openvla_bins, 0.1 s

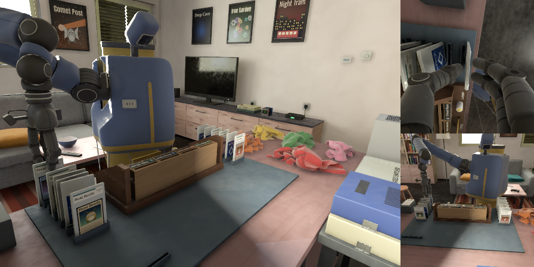R -446 85 699, -5 96 29, -77 -21 60, 15, tips 0 -19 176, 15 18 178, -15 18 178. Base. Camera 436, 4 -96 -28

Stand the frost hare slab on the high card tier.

128 128 128 128 128 128 10 128 128 128 128 128 128 128 128 128 128 128 128
